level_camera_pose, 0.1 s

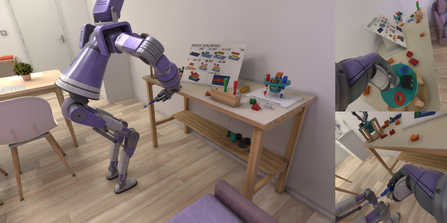R -99 439 1126, -81 56 19, 42 32 85, 11, tips 15 34 124, 23 60 125, 6 60 125, -10 43 56. L -93 279 1591, 3 100 -1, -95 3 31, 15, tips 15 -32 124, 24 -62 125, 7 -62 124, -10 -43 56. Base. Camera 1168, -2 43 90, 100 6 0
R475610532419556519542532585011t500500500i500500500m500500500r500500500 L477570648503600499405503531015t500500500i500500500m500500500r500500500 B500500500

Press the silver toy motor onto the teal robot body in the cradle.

R476610532419556519542533585000t501515495i499491497m500493497 L476571648502600498405502531000t504467486i497515494m499515493
